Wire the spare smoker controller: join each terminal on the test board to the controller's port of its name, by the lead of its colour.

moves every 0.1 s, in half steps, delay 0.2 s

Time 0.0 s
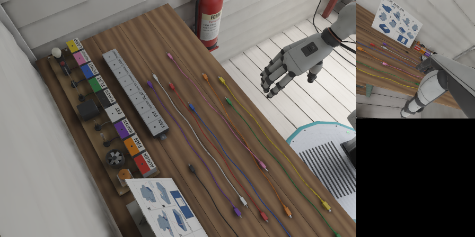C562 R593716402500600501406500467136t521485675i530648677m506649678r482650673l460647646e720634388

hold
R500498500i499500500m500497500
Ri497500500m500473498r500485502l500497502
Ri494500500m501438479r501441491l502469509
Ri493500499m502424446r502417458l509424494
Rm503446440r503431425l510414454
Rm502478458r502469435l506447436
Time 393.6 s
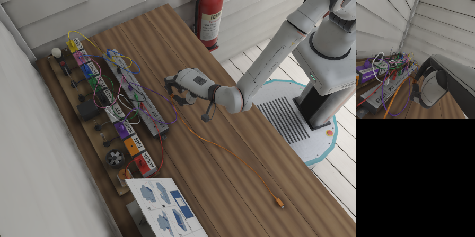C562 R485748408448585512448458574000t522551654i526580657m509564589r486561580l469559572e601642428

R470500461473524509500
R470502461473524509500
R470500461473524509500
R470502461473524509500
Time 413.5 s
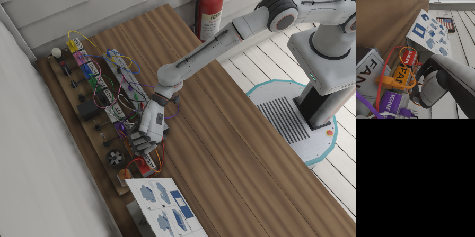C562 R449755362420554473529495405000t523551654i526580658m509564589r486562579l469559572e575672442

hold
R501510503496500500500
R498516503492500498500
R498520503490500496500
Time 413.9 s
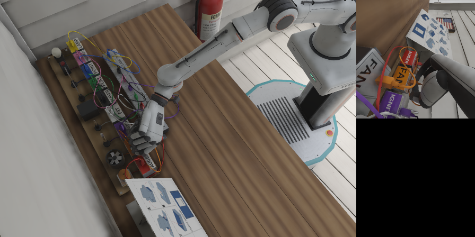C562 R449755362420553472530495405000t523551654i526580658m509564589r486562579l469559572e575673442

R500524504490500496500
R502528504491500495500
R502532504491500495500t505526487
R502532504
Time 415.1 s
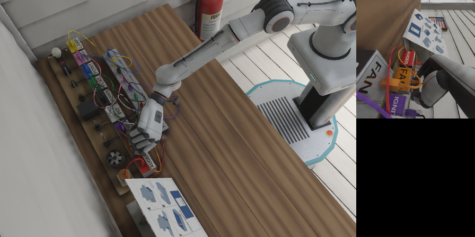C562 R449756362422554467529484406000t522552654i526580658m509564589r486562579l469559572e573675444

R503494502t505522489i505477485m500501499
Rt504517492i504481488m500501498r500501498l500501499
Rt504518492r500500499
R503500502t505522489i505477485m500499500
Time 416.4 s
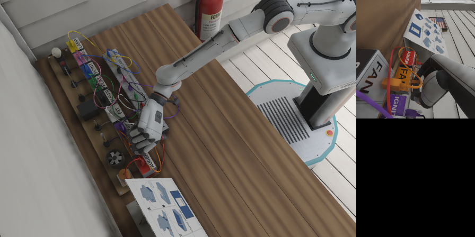C562 R449756362422553467529484406000t521552653i526580658m509564588r485561579l469559572e573676444

R504506500509500501500
R504500500511500502500
R504494500510500504500
R503488502511500505500
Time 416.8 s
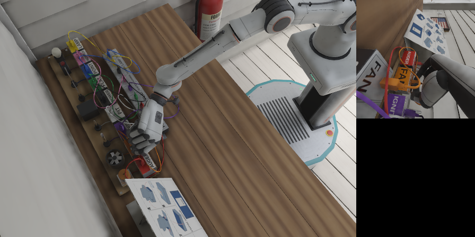C562 R449756362422554469529489405000t521552653i526580658m509564588r485561579l469559572e574674443

R503484502510498504500
R502484501505500503500
hold
hold
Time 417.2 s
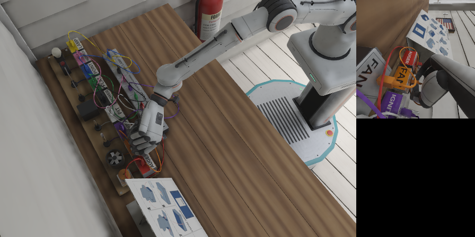C562 R449755362420554473530496405000t523552654i526580658m509564588r485561579l469559572e575672442

Rt504523487i505475483
Rt504519490i505479486m500500499r500501499l500501499
Rt503515493i503483490m500501497r500501497l500501498
R503500502t503511495i503486492m500501498r500501498l500501499
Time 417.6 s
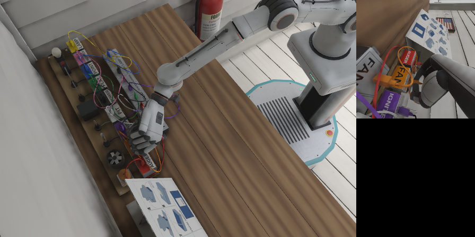C562 R449754362420554473530496405000t522552654i526580658m509564588r485562579l468560572e575671442

Ri503486492m500500501r500500499l501500500
R502500501r500500501l501499501
hold
hold
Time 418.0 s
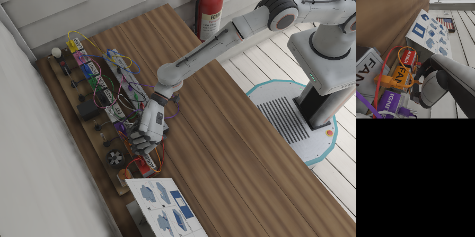C562 R449754362420554473530496405000t522551654i526580658m509565588r485562578l468560571e575671442

R503496502
R502496501
R495496497
R491496492
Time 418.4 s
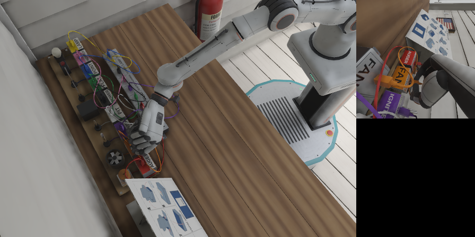C562 R449754362420554473530496405000t522551654i526580658m509565588r485562578l468560571e575671442

R489496491
R489496491
R489496491t503515494i503485491m500499501r500499501l501500501
R491498492t502512495i502487493
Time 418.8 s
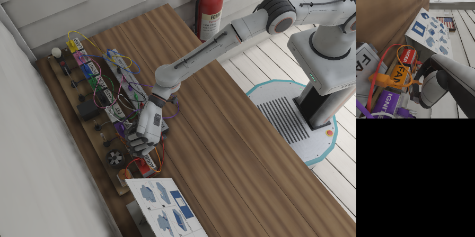C562 R446754360420554473529496405000t522551654i526580658m509565588r485562578l468560571e574675441

hold
R500498500
hold
hold
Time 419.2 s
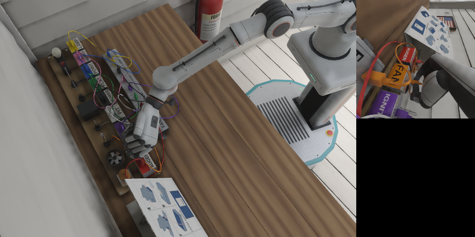C562 R445754358420554473529496405000t522551654i526580658m509564589r486561579l468560572e574678441

hold
hold
hold
R502494501
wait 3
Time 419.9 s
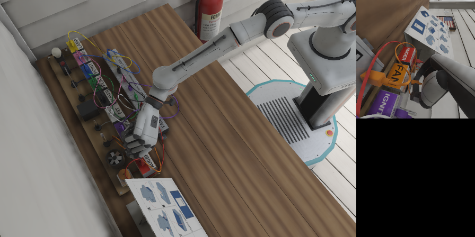C562 R445753358420554473529496405000t522551654i526580658m509564589r486561579l468560572e574678441

R502496504500496500500
R504494505498492499500
R507494511497488498500t503514494i503486492
R512494515498484496500t503512495i503487493
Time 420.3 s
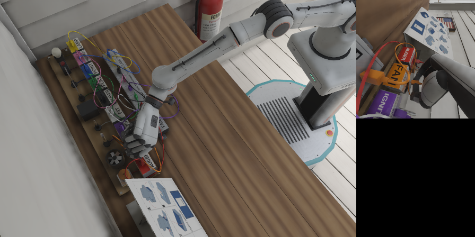C562 R445753358422554469533495406000t522551654i526580658m509564589r486561579l468560572e573679441

R513496517498484496500t503515493i503484491
R514498516498484496500t503517492i503482489
R512502515497488498500t504520490i504480487
R508502510498492499500t504522489i504477486
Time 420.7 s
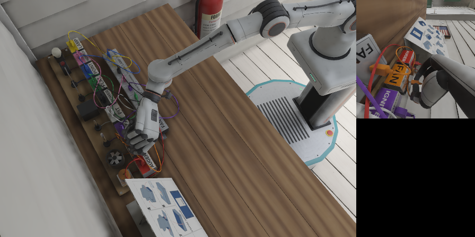C562 R448753361427555461543493410000t522551653i526580658m509564589r486561579l468560572e571682445

R507504504i502478486r500501499
R505500503t504517492i503482489m500501498r500501498l500501499
Rt503513494i502486492
Rt503512495i502487493
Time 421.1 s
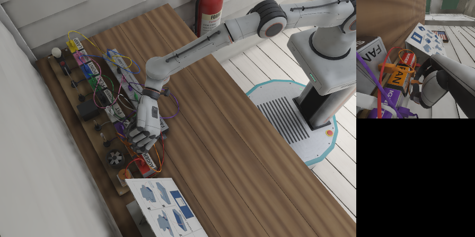C562 R449754362428555458546492412000t522552653i527580658m509564589r486562579l468560572e571683446

Rm500500501l501499501
hold
R502498501500498500500r500500501
R502498501500492500500
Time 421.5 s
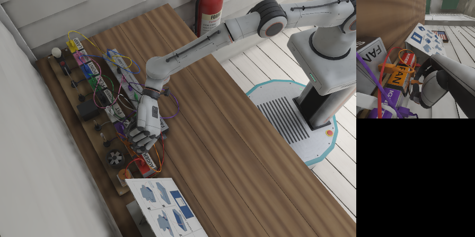C562 R449753362428555458546492412000t522551654i527580658m509565588r486562578l468560571e571683446

R501500503500486500500
R501506506t503513494i502486492
R502510504t503516492i502483490
R503510502t504518491i503481489
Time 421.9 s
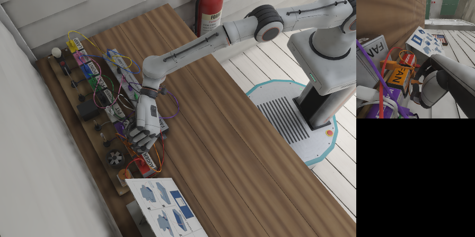C562 R449754362431556453552492415000t522552653i527580658m509565588r486562579l468559572e569691447

R503512502t505521490i505479487
R503512502t505523488i505476485
Rt506525487i506474483
hold
hold
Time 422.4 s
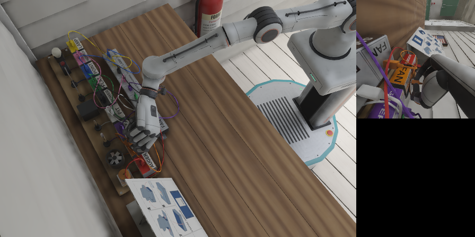C562 R449755362431555453552492415000t521552653i526580658m509565588r486562579l468559572e569691447

R504508500
R504504500
R504500500
R506496501
R506500501
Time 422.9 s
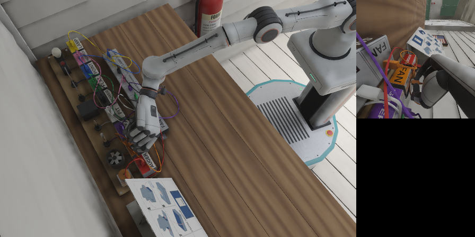C562 R449755362431556453552492415000t521552653i526580658m509565588r486562579l468559572e569691447

R504504500t506524487i505476484
R502510501t505520490i504479487
R503514502t506522489i505477486
R503514502t506524488i504475484
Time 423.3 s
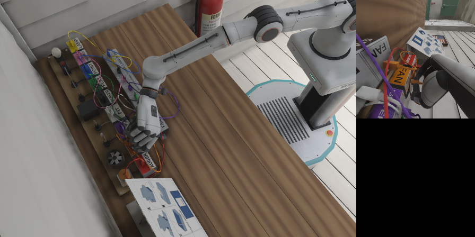C562 R449755362431555453552492415000t521552653i527580658m509565588r486562579l468559572e570690446

Rt506525487i504474483
hold
hold
hold
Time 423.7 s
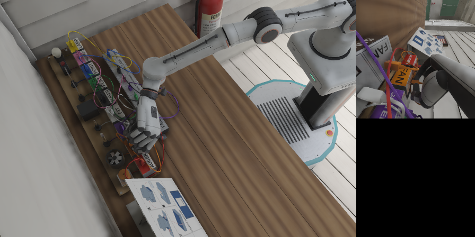C562 R449756361431555453552492415000t521552653i526580658m509565588r486562579l468559572e569691446

hold
R501510503498500499500
R500514504495498497500
R500518504493498496500
R500522504495500497500
R500522504495500497500
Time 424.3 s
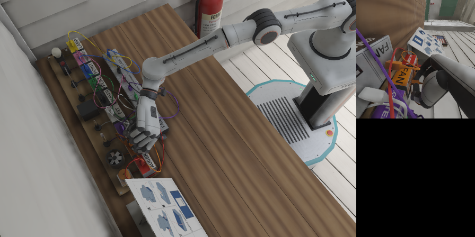C562 R449757361432555451552489416000t521552653i526580658m509565588r486562579l468559572e569697447

R500526504495500497500
R501526503
hold
hold
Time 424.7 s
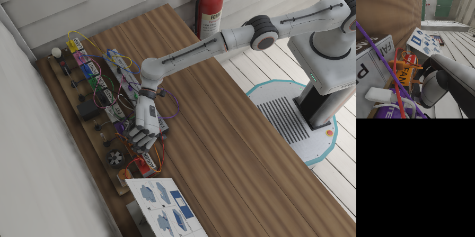C562 R449757362434554449552485416000t520553653i526581658m509565588r486562579l468559572e569703448

R503516502
R502506504
R502498504
R504490505
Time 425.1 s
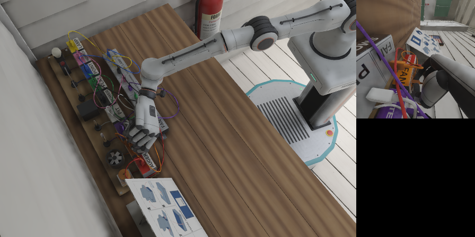C562 R449757362434555449552485416000t521553653i526580658m509565588r486562579l468559572e569701448

R504490505
Rt506524487i505473482
hold
hold
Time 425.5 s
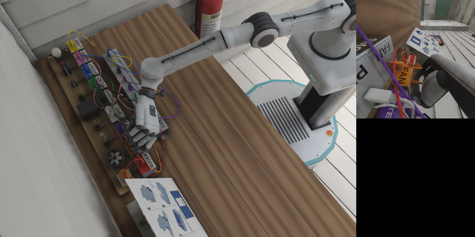C562 R449757362434555449552485416000t521552654i526580658m509565588r486562579l468559572e569698448

R502498504
R501506503
R501514503
R502520504
R502520504
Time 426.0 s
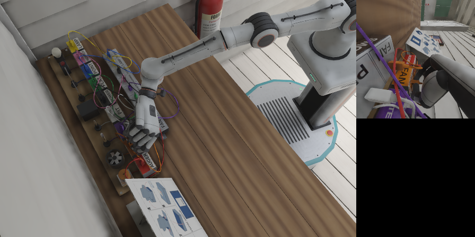C562 R449757362434554449552485416000t521552653i526580658m509565588r486562579l468559572e569700448

R502520504
hold
hold
R502516504t504513495i503485492
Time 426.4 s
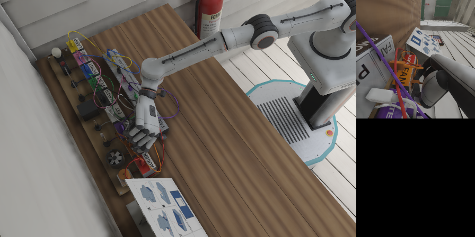C562 R449757362433554449552485416000t521553653i526581658m509565588r486562579l468559572e569701448

R502510504t501500500i500499500
R502506504t500499500i500501500
R503502502t500498500i499501500
R502494501t500498500i500501500
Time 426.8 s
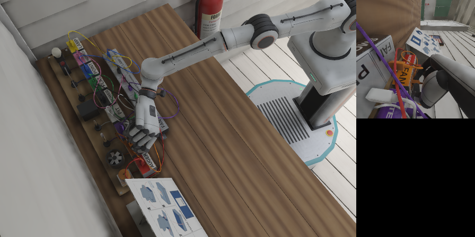C562 R449758362434555449552485416001t520552653i526582659m509565588r486562579l468559572e569701448

R503488502t500497500i500501499
R506488506t501491500i499509498m500498506r500498505l501498504
R513486510t502485503i498516497m500499508
R525478517t501483506i498518498m500499508r500497509l501497508
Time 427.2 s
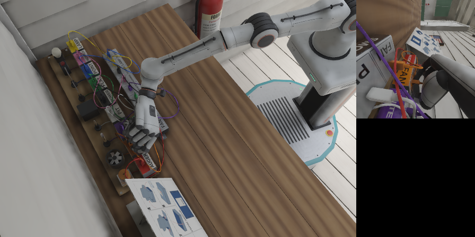C562 R449757362434555449552485416006t521547653i525586658m509564590r486561580l469559573e569697448

R534468525t499483514i497515508m500500509r500499506l500499505
R541452530t497492508i498507509m500499508r499501505l501499503
R547432531t498497503m500499506r500500503l501500502
R555422533m500499503r500500503l501500502
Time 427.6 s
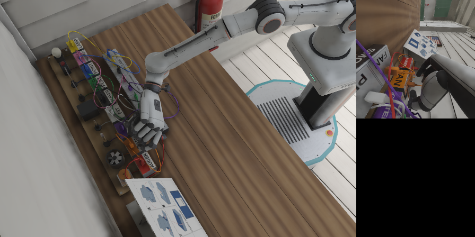C562 R456750367433554449552485416037t520527665i522607664m509563602r486559589l469556580e571677450

R565432540l500500502
R575448546t501500500r500499502l500500503
R582458550t502499500m500500501
R585466552r500499501l501500502
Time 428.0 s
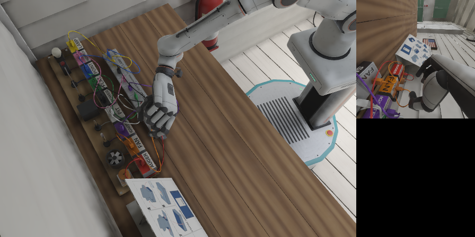C562 R469736375433554449552485416035t520528664i522606665m509561605r486559592l469556583e581652455

R588472552r500499501
R588476552
R587476553
R582478550
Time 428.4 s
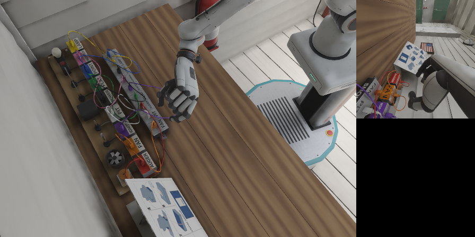C562 R491729388433554449552485416036t522527664i522606665m509562606r486557594l470556585e594635461

R575480546
R562482536
R546488528
R531492519
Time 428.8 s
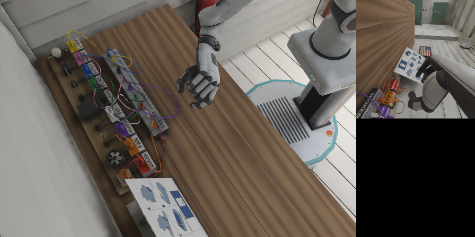C562 R505725396433554449552485416036t522527664i522606665m509562606r486557594l470556585e606625465

R517494510
R509496505
hold
hold
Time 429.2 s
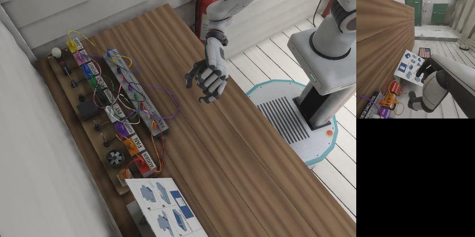C562 R510724399434555449552485416036t522527664i522606665m509562606r486557594l470556585e610622467

hold
hold
hold
hold
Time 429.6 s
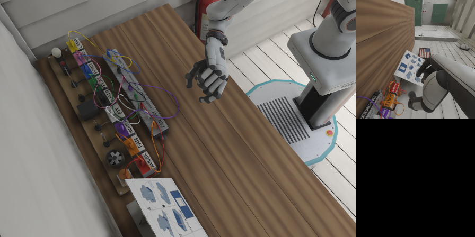C562 R510724399434555449552485416036t522527664i522606665m509562606r486557594l470556585e610623467

hold
hold
hold
hold
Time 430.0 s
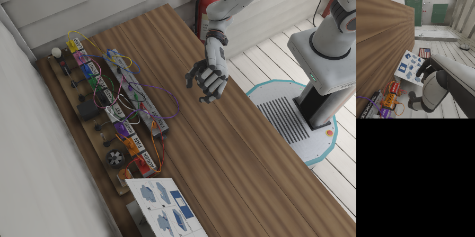C562 R510724399434555449552485416036t522527664i522606665m509562606r486557594l470556585e610623467

hold
hold
hold
hold
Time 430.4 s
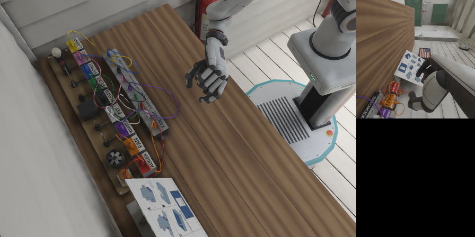C562 R510724399434555449552485416036t522527664i522606665m509562606r486557594l470556585e610623467

done
